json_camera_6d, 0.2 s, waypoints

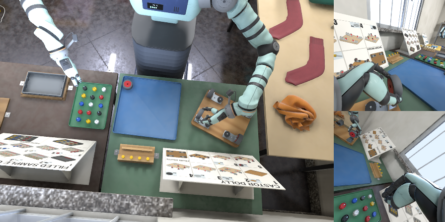R -354 -118 921, 1 46 89, 47 78 -41, 0, tips 9 36 102, 19 38 104, 3 42 106. L 154 17 1033, -69 -17 70, 51 -80 31, 30, tips 12 -10 104, 12 -67 105, 5 -38 53. Base. Camera 1065, 6 -32 -94
{"right": {"position": [-0.354, -0.118, 0.921], "rotation": [0.882, -0.420, 0.214, 0.472, 0.779, -0.412], "gripper": 0.000, "thumb": [0.009, 0.036, 0.102], "index": [0.019, 0.038, 0.104], "middle": [0.003, 0.042, 0.106]}, "left": {"position": [0.154, 0.017, 1.033], "rotation": [-0.510, -0.568, -0.646, 0.508, -0.805, 0.307], "gripper": 0.030, "thumb": [0.012, -0.010, 0.104], "index": [0.012, -0.067, 0.105], "middle": [0.005, -0.038, 0.053]}, "base": [0.000, 0.000, 0.000]}

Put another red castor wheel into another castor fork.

{"right": {"position": [-0.354, -0.118, 0.921], "rotation": [0.882, -0.420, 0.214, 0.472, 0.779, -0.413], "gripper": 0.000, "thumb": [0.009, 0.037, 0.102], "index": [0.018, 0.037, 0.104], "middle": [0.003, 0.041, 0.105]}, "left": {"position": [0.157, 0.020, 1.039], "rotation": [-0.503, -0.569, -0.651, 0.509, -0.803, 0.309], "gripper": 0.015, "thumb": [0.013, -0.021, 0.103], "index": [0.013, -0.057, 0.105], "middle": [0.005, -0.037, 0.053]}, "base": [0.000, 0.000, 0.000]}
